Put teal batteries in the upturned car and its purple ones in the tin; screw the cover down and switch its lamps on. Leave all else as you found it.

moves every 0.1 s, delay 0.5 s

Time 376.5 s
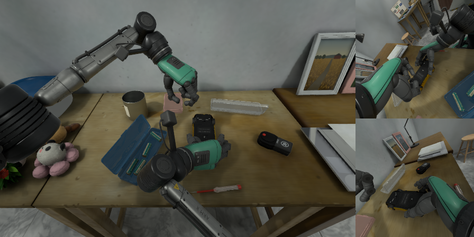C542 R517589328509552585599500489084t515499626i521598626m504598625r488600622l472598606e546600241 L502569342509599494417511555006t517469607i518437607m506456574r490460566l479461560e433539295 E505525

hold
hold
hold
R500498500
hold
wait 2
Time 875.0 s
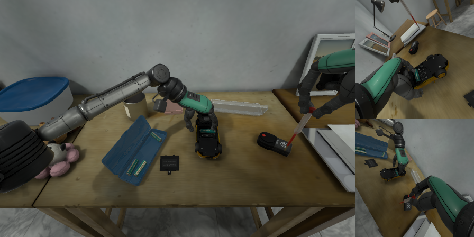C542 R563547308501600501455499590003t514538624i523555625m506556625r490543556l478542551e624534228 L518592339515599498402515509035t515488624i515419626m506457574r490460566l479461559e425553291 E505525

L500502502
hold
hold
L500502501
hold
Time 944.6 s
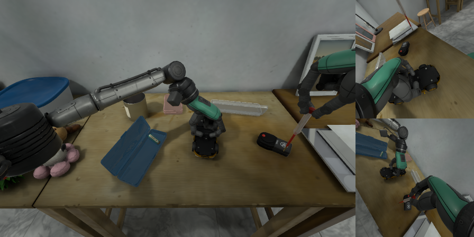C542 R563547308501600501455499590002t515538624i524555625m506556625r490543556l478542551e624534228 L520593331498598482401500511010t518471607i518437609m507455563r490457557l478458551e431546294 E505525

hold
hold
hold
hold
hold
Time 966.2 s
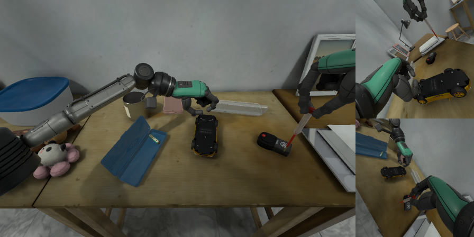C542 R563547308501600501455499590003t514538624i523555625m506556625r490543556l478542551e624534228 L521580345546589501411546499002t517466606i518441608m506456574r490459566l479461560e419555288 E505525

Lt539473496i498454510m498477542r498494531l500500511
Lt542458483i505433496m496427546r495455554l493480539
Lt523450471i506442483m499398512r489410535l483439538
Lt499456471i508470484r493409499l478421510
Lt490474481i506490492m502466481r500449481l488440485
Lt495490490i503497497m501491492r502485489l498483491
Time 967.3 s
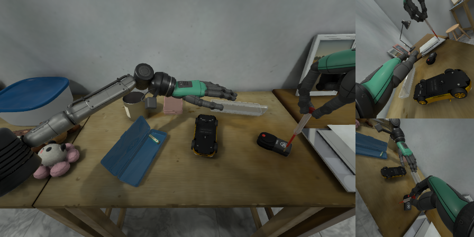C542 R563547308501600501455499590003t514538624i523555625m506556625r490543556l478542551e624534228 L521580345547588501412547499027t561400576i525362603m504353608r481364606l458385592e419555288 E505525

Lt482523495r502513465l510520463
L500500500t491509498i501505498m500502493l503502484
Lt497502498m500500494r500501495l501500495
L499503500t498502499i500501500r500500498
L498509499t499501499
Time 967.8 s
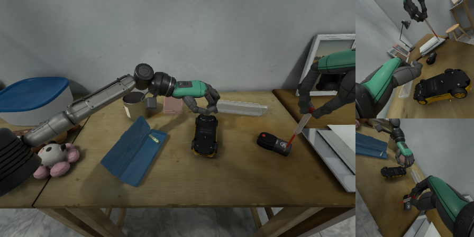C542 R563547308501600501455499590003t514538624i523555625m506556625r490543556l478542551e624534228 L521580345547589501411547499000t542431587i516436628m505449599r488447603l468442598e419555288 E505525

L498514499t499500498
L498516500t499499498i500499500
L499515500
L499513500
L499509500t499500500i500498501
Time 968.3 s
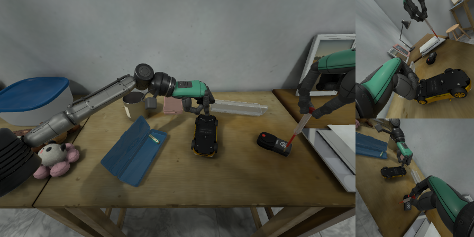C542 R563547308501600501455499590003t514538624i523555625m506556625r490543556l478542551e624534228 L521580345547588501412547499000t523456582i518453624m506456575r490460566l478462560e419556288 E505525

hold
hold
hold
L501501499
L503502499
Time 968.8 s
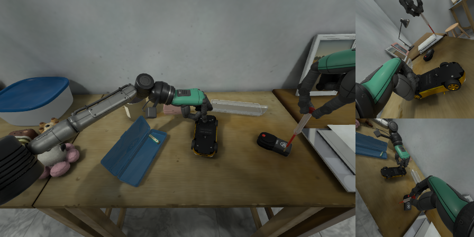C542 R563547308501600501455499590003t514538624i523555625m506556625r490543556l478542551e624534228 L520588345547588501412547499000t522456580i518454624m506456574r490460566l478462560e419559287 E505525

L504503499
L503502499
hold
L501500499
hold
hold
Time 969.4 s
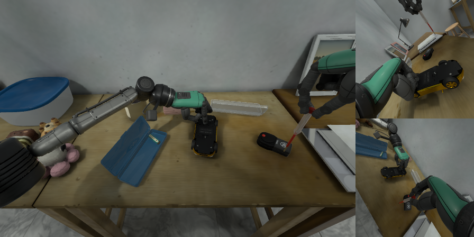C542 R563547308501600501455499590003t514538624i523555625m506556625r490543556l478542551e624534228 L521589345547588501412547499000t521456580i518452625m506456574r490460566l478462560e420560287 E505525

hold
L500500500
L500501500
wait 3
L500500499
L500501499
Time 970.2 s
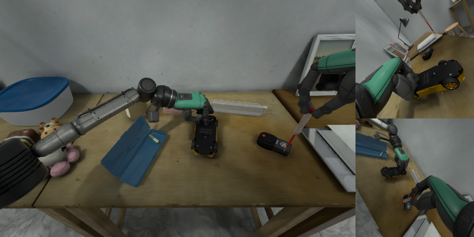C542 R563547308501600501455499590003t514538624i523555625m506556625r490543556l478542551e624534228 L522590345547588501412547499000t521456580i518452625m506456574r490460566l478462560e420560287 E505525

Ri499494497m500495497
hold
Li499500500
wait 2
L500501500
hold
L500501500
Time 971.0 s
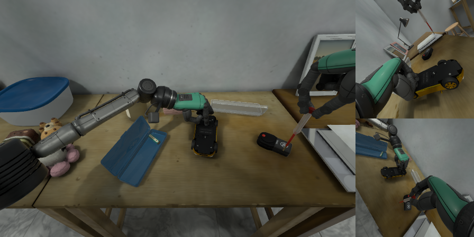C542 R563547308501600501455499590003t515538624i524556625m506556625r490543556l478542551e624534228 L522591344547588501412547499000t521456580i518452625m506456574r490460566l478462560e420561286 E505525

hold
L500501500
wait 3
L500502500
hold
Li500501500
hold
hold
R486500507500494500500
R473501514500488500500
R465502519500484500500 Li500502499
R465502519500484500500
R465502518500484500500 Li500503499
R465501517500484500500 Li500502499
R465502518500484500500 Li500503499
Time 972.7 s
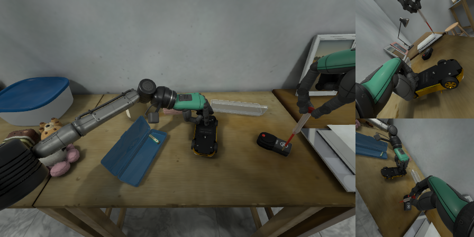C542 R562547309501600502453499588003t515538624i524556625m506556625r490543556l478542551e624535230 L522591345547588501412547499000t521456580i517452625m506456574r490460566l478462560e420561287 E505525

R466502518501484500500 Li500502499
R467503517501486500500e477501528 Li500501500
R469504515501487501500e478500524
R471505514500489501500e479501521
R473507513500491500500 Li500503499
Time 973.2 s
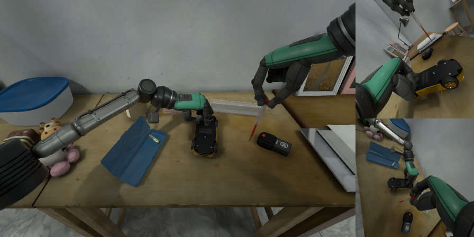C542 R544548318501600501431500572003t515538624i524556625m506556625r490543556l478542551e615540251 L522591345547588501412547499000t521456580i517452625m506456574r490460566l478462560e420561287 E505525

R476508511500492500500
R480509509501493500500
R488510506
R495509503
R499505501500500501500
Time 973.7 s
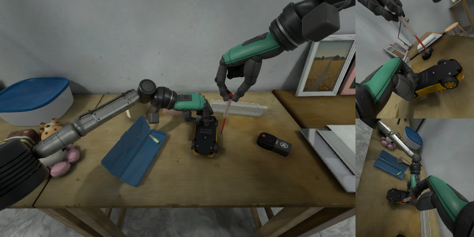C542 R528550327500600501415500553003t515538624i524556625m506556625r490543556l478542551e603541265 L522591345547588501412547499000t521456580i517451625m506456574r490460566l478462560e421561287 E505525

hold
hold
R500502500501500499500
R499504499
R498506499501500498500
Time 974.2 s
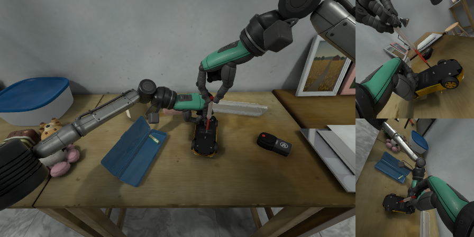C542 R520554331501600502411500545003t515538624i524556625m506556625r490543556l478542551e597543270 L522591345547588501412547499000t521456580i517452625m506456574r490460566l478462560e421561286 E505525

R497506499
R498504500501500499500
hold
hold
hold
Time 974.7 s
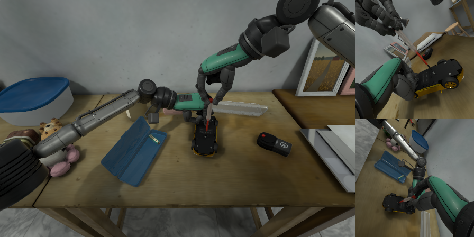C542 R519556331501600502410500545003t515538624i524556625m506556625r490543556l478542551e597543270 L522591345547588501412547499000t521456580i517452625m506456574r490460566l478462560e421561287 E505525

hold
R499500500
hold
R499501500
R500502500
hold
R500501500
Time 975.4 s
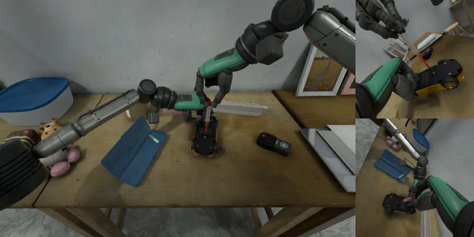C542 R519557331502600503410501545003t515538624i524556625m506556625r490543556l478542551e597544270 L522591345547588501412547499000t521456580i517452625m506456574r490460566l478462560e421561287 E505525

R500502500
hold
hold
R496501504496500496500
R492502508494500493500
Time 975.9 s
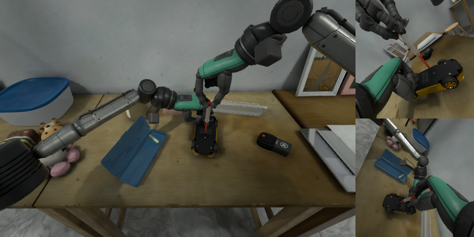C542 R519558331502600503410501545003t515538624i524556625m506556625r490543556l478542551e597544270 L522591345547588501412547499000t521456580i517452625m506456574r490460566l478462560e421561287 E505525

R492502507495498494500
R496502504498497498500
R500501501
R503501499501499501500
R510502491506500507500
R517502484511500512500
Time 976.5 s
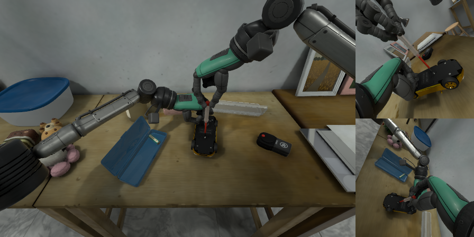C542 R517558332507600499411506544002t515539624i524556625m506556625r490543556l478542551e593543273 L522591345547588501412547499000t521456580i517452624m506456574r490460566l478462560e420561287 E505525

R516502486510503510500
R507502494504506505500
R500501500500505502500
R497501502499502499500
R491501509493501493500
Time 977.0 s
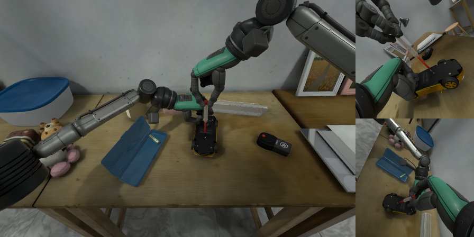C542 R518558332505600501409504542002t515539624i524556625m506556625r490543556l478542551e594543272 L522591345547588501412547499000t521456580i517452625m506456574r490460566l478462560e421561286 E505525

R484501516488500488500
R486501514490498489500
R494502505496497495500 Li500501500
R505501496503498502500e510501493
R510501491506499506500
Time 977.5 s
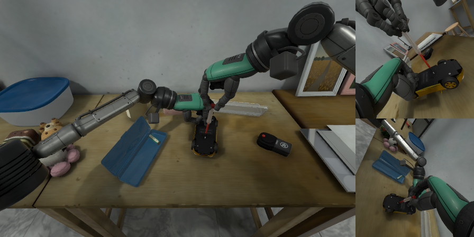C542 R521558329496600509412493547002t515539624i524556625m506556625r490543556l478542551e602547265 L522591345547588501412547499000t521456580i517452625m506456574r490460566l478462560e421561287 E505525

R509501493505500505500
R503501497502500503500
hold
R500501500
Li500500499
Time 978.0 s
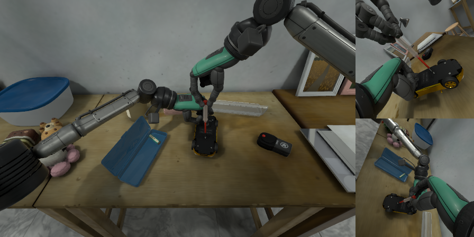C542 R517558332507600499411507545002t515539624i524556625m506556625r490543556l478542551e593542273 L522591345547588501412547499000t521456580i517452624m506456574r490460566l478462560e421561286 E505525

hold
R499501502499500499500 Li500499500
R495501505497500497500 Li500499500
R494502506496497495500
R494502506496493496500
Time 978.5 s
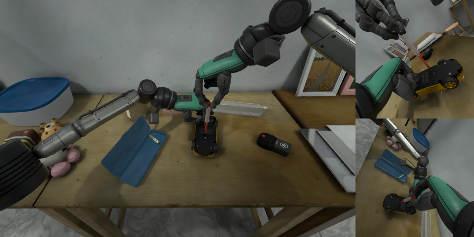C542 R519558331503600503411501545002t515539624i524556625m506556625r490543556l478542551e597544270 L522591345547588501412547499000t521456580i517453624m506456574r490460566l478462560e421561287 E505525

R497501504497493497500
R499501502499499499500
R505502495504503503500
R515502487510503511500
R518502484511500512500
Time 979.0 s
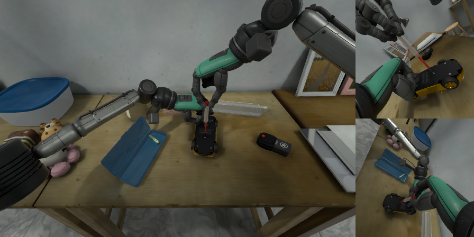C542 R517558332506600500410506544002t515539624i524556625m506556625r490543556l478542551e594543273 L522591345547588501412547499000t521456580i518454624m506456574r490460566l478462560e421561287 E505525

R512502490507498508500 Li499498500
R503502497502501503500
R499501500500509501500i498494499m500496499
R499501500499511501500
R501501500500505500500 Li499497500
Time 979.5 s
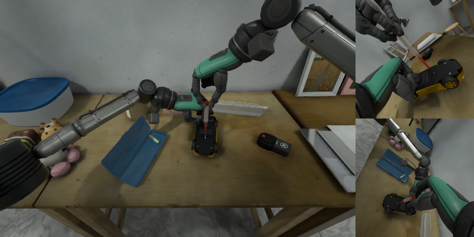C542 R518558331503600503409501541002t515539624i524556625m506556625r490543556l478542551e597544271 L522591345547588501412547499000t521456580i518454624m506456574r490460566l478462560e421561287 E505525

R496502505496500496500
R487502514490499489500 Li499496501
R483502516488500488500
R489502510493502492500 Li499495501
R498502502498501497500 Li499494501
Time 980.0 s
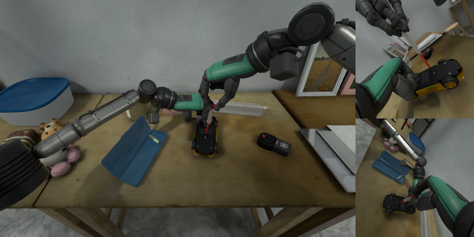C542 R521558329496599509413492548003t515539624i523556626m506557625r490543556l478542551e602547265 L522591345547588501412547499000t521456580i517453624m506456574r490460566l478462560e421561287 E505525

R502501499500497500500 Li499494501
R504501497502495502500 Li499494501
R507502494505496505500
R509501492506498506500 Li499493501
hold
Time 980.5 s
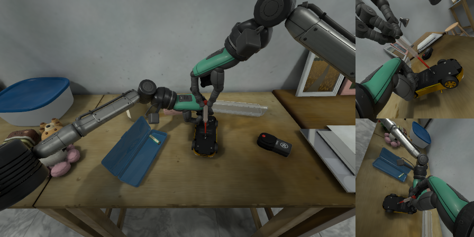C542 R517558333508600497413509548003t515539624i523556626m506557625r490543556l478542551e592542274 L522591345547588501412547499000t521456580i517452624m506456574r490460566l478462560e421561286 E505525

hold
Li499492501
hold
R500502501
R497502505497501497500
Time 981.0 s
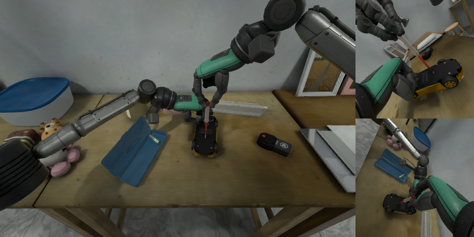C542 R518558331504600502410502544003t515539624i523556626m506557625r490543556l478542551e596544271 L522591345547588501412547499000t521456580i517451625m506456574r490460566l478462560e421561287 E505525

R493502508494501494500e484488514
R493502507495503494500 Li499495501
R497502503498505497500
hold
R503502498502502501500 Li499496500
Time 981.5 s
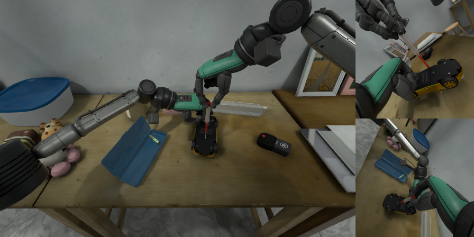C542 R518558331502600503410501544003t515539624i523556626m506557625r490543556l478542551e597545270 L522591345547588501412547499000t521456580i517449625m506456574r490460566l478462560e421561287 E505525

R510502492507501507500
R517502485512499512500 Li499497500
R516502486510494510500 Li499498500
R508502493505490505500
R501502499501492501500
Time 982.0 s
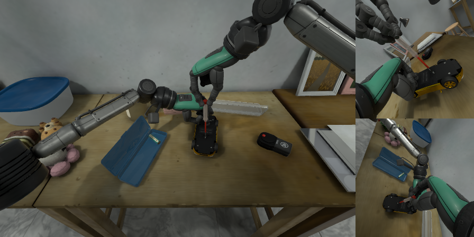C542 R516558333509600497413509548003t515539624i523556626m506557625r490543556l478542551e592541274 L522591345547588501412547499000t521456580i517448626m506456574r490460566l478462560e421561287 E505525

R498502502499496499500 Li499497500
R491502509493499493500
R484501516488501487500
R485502514490506489500
R493502506496510494500
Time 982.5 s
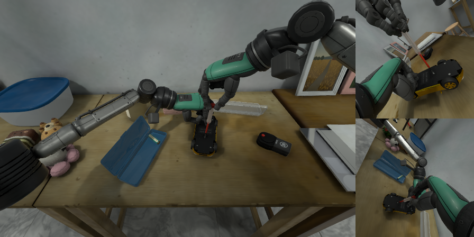C542 R521558329496599510410492543003t515539624i523556626m506557625r490543556l478542551e602546265 L522591345547588501412547499000t521456580i517450625m506456574r490460566l478462560e420561287 E505525

R501502501500508498500
R504501498502504501500
R510502492507501507500
R517502485512499513500
R515502486510494510500
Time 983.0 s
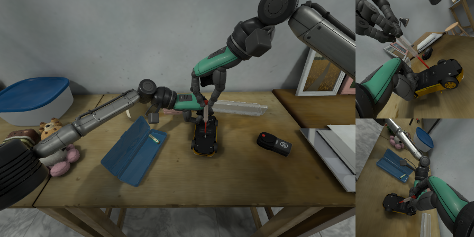C542 R517558333507600498410508542003t515539624i523556626m506557625r490543556l478542551e592542274 L522591345547588501412547499000t521456580i517450625m506456574r490460566l478462560e421561286 E505525

R508502493505490504500
R501502499501492500500
R498502502498496499500
R491502509493499493500 Li499496500
R484501516488501488500
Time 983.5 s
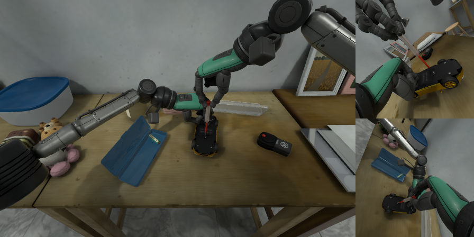C542 R519558330500600506413497549003t515539624i523556626m506557625r490543556l478542551e599545268 L522591345547588501412547499000t521456580i517450625m506456574r490460566l478462560e421561286 E505525

R486502514490503489500t500511496i499493497
R494502505496505495500e491490508
R505501496503504502500
R510501491507502506500
R508501493
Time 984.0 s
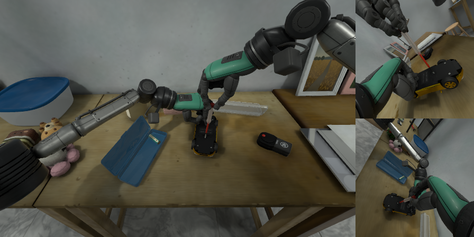C542 R520558330499600506408496540003t515539624i523556626m506557625r490543556l478542551e599546268 L522591345547588501412547499000t521456580i517450625m506456574r490460566l478462560e420561287 E505525

R504501497502500502500
R500501500500500501500
hold
hold
R496502504497500497500
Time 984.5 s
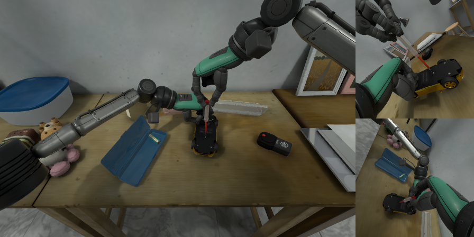C542 R518558332505600502410503544002t514538624i524555625m506557625r490543556l478542551e596542271 L522591345547588501412547499000t521456580i517450625m506456574r490460566l478462560e420561287 E505525

R492502508494501493500t502511497m500495498
R492502508495504494500
R497501504498507497500
hold
R503502498502503501500
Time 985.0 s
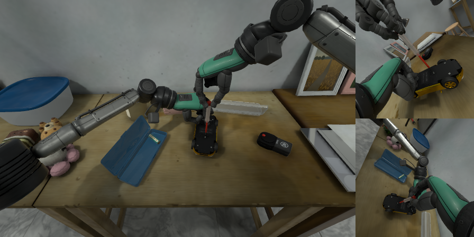C542 R518558331502600503411501545002t514538624i524555625m506557625r490543556l478542551e597543270 L522591344547588501412547499000t521456580i517450625m506456574r490460566l478462560e420561286 E505525

R510502492507501507500
R517502484512499512500
R515502486510492510500
R507502493505486505500
R501502500501488501500
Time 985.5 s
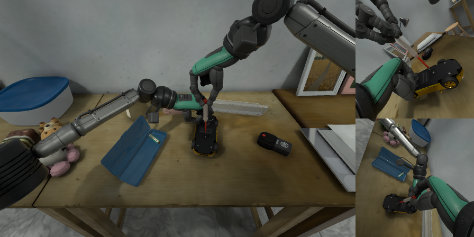C542 R516558333509600497414509550003t514538625i524555625m506556625r490543556l478542551e592540274 L522591344547588501412547499000t521456580i517449625m506456574r490460566l478462560e420561287 E505525

R498501502499495499500
R491501509493499493500
R484501516488501487500
R485501514490504489500
R493501505496507495500
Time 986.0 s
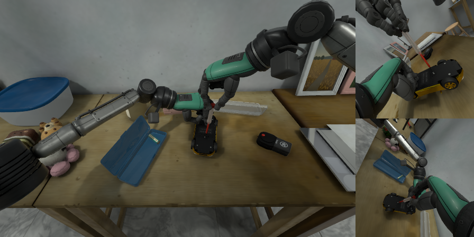C542 R521558329496599510410492542003t514538625i524555625m506556625r490543556l478542551e602546265 L522591345547588501412547499000t521456580i517450625m506456574r490460566l478462560e420561287 E505525

R505500496503506502500
R510500491506503506500t503512496
R509501493506501505500
hold
R500501500 Li499497500
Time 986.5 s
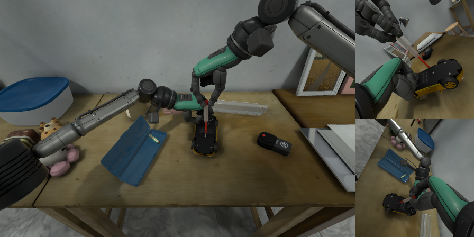C542 R517558333508600498409508540003t514538625i524555625m506556625r490543556l478542551e592541274 L522591344547588501412547499000t521456580i517449625m506456574r490460566l478462560e421561286 E505525

hold
hold
hold
R500500501500500501500
R499500501
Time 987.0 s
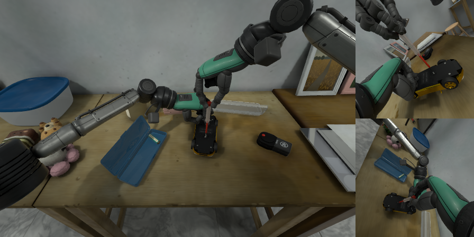C542 R519558331503600504411501545002t515539625i524555625m506556625r490543556l478542551e597543270 L522591345547588501412547499000t521456580i517450625m506456574r490460566l478462560e420561287 E505525

hold
hold
R500500501
hold
hold
hold
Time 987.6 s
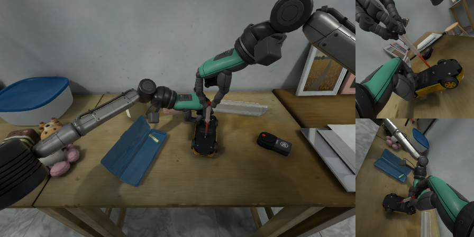C542 R518558331502600504411500545002t515539625i524556625m506556625r490543556l478542551e597543270 L522591344547588501412547499000t521456580i517450625m506456574r490460566l478462560e420561286 E505525

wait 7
R499499500
hold
hold
hold
hold
R501500500
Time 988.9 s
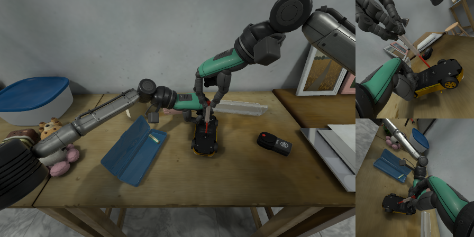C542 R518558331502600504411500545003t515539624i524556625m506557625r490543556l478542551e597543270 L522591344547588501412547499000t521456580i517450625m506456574r490460566l478462560e420561286 E505525

hold
hold
R500501499
hold
R500501500
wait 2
R500501500
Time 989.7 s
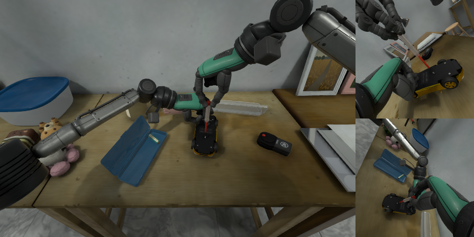C542 R518558331502600504411500545003t515539625i524556625m506557625r490543556l478542551e597543270 L522591344547588501412547499000t521456580i517450625m506456574r490460566l478462560e420561286 E505525

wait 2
R500501500500505500500e503496498
R500501500500512500500
R500501500500520500500
R500501500500527500500
R500501500500535500500
R500501500500541500500 Li500497500
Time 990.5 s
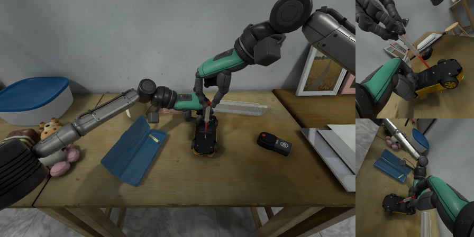C542 R518558331502600504411500545003t515539624i524556625m506557625r490543556l478542551e597544270 L522591344547588501412547499000t521456580i517450625m506456574r490460566l478462560e420561287 E505525

R500501500500546500500
R499501500500550500500
R499501500500552500500e475489518 Li499496500
R499501501501552500500t501511496i498494498e469486520
R499501501501552499500e468472519
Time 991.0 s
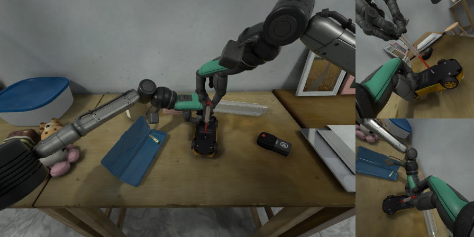C542 R518558331503600502439500579002t515539624i524556625m506557625r490543556l478542551e599541269 L522591345547588501412547499000t521456580i517450625m506456574r490460566l478462560e420561287 E505525

R499502500500552499500e467458516
R500501500500549499500e466454512
R500501501500546499500e467458507
R500501501500539499500e467462504
R500501501500533500500e473467500
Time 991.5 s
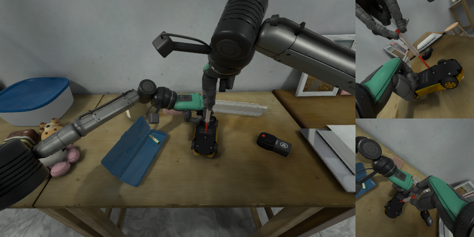C542 R518558331503600500520500598003t515539624i524556625m506557625r490543556l478542551e590537276 L522591345547588501412547499000t521456580i517449625m506456574r490460566l478462560e421561287 E505525

R500501501500525500500e478476499
R500501501500518500500e484482498
R500501500500509500500 Li500497500
hold
R500501500499500500500
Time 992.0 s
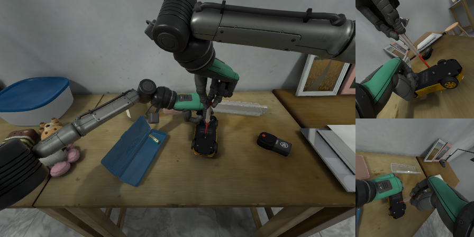C542 R518558331503600498583499556003t514538624i523556625m506556625r490543556l478542551e574516281 L522591345547588501412547499000t521456580i517449625m506456574r490460566l478462560e421561287 E505525

hold
Li499497500
hold
hold
hold
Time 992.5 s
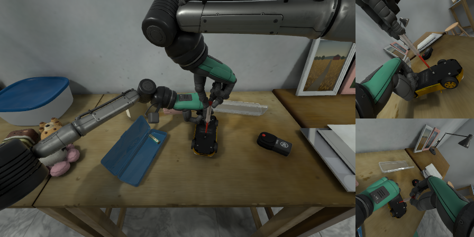C542 R518558331502600498593499536003t514538624i523556625m506556625r490543556l478542551e567509281 L522591345547588501412547499000t521456580i517449625m506456574r490460566l478462560e420561286 E505525

hold
hold
R500499500
R500498500500498500500e500493498
R500497500500492500500e503486494
R500497500500485500500e508484492
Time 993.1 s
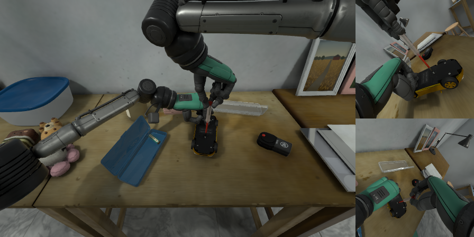C542 R518558331503600497593499536003t514538624i523556625m506556625r490543556l478542551e567509281 L522591345547588501412547499000t521456580i517450625m506456574r490460566l478462560e420561287 E505525

R500498499500476500500
R500500499500468501500e525493490
R500500500500458501500
R501499500500450500500
R501499499500443500500e551510480
